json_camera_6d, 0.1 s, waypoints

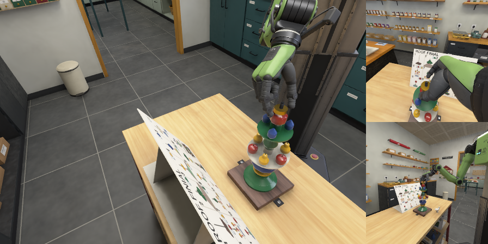R 225 -34 478, 28 93 23, -90 34 -28, 30, tips 16 16 125, 15 77 125, 6 44 74, -10 40 66. Camera 1403, -8 -74 -67
{"arm": {"position": [0.225, -0.034, 0.478], "rotation": [0.339, 0.129, -0.932, -0.897, 0.342, -0.279], "gripper": 0.030, "thumb": [0.016, 0.016, 0.125], "index": [0.015, 0.077, 0.125], "middle": [0.006, 0.044, 0.074], "ring": [-0.010, 0.040, 0.066]}}

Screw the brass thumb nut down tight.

{"arm": {"position": [0.222, -0.048, 0.464], "rotation": [0.354, 0.158, -0.922, -0.894, 0.345, -0.285], "gripper": 0.028, "thumb": [0.015, 0.017, 0.125], "index": [0.015, 0.077, 0.125], "middle": [0.006, 0.043, 0.073], "ring": [-0.010, 0.040, 0.066]}}
